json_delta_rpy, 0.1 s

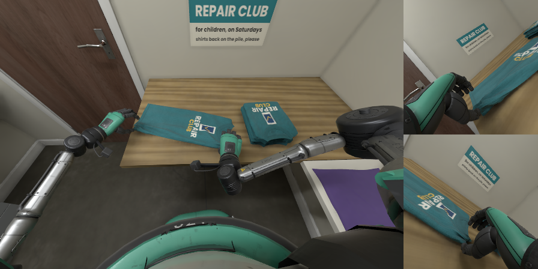R 395 -154 49, 47 -16 -87, 82 -29 50, 45, tips 15 17 125, 21 77 126, 4 77 125, -12 77 122, -28 79 109. L 555 231 56, 51 -35 -79, -64 46 -62, 45, tips 15 -17 125, 21 -77 125, 4 -77 125, -13 -77 121, -27 -80 109. Base. Head -9 49. Camera 111 -12 531, 58 -10 -81, -15 -99 1

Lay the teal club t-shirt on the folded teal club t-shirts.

{"right": {"position": {"x": -1.2, "y": -0.7, "z": 7.3}, "rotation": {"roll": -0.1, "pitch": 1.8, "yaw": 1.6}}, "left": {"position": {"x": -2.6, "y": -0.7, "z": 7.0}, "rotation": {"roll": 0.7, "pitch": 1.4, "yaw": 1.5}}}
